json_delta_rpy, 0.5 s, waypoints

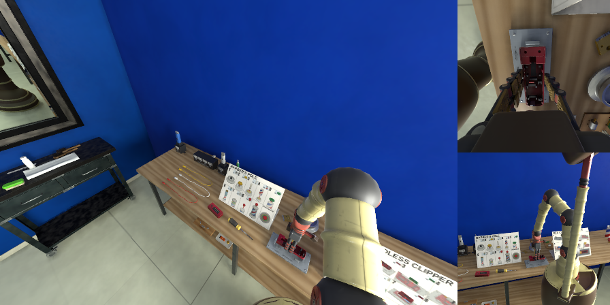R 408 -233 78, -1 0 -100, 72 -69 -1, 49. Base. Camera 65 174 1014, 80 -13 -59, -16 -99 0

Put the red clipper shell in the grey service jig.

{"arm": {"position": {"x": -0.6, "y": 0.5, "z": -7.6}, "rotation": {"roll": -0.2, "pitch": -0.3, "yaw": 0.0}, "grip": 0.31}, "base": {"forward": 0.1, "left": 0.1, "turn_left": 0.0}}
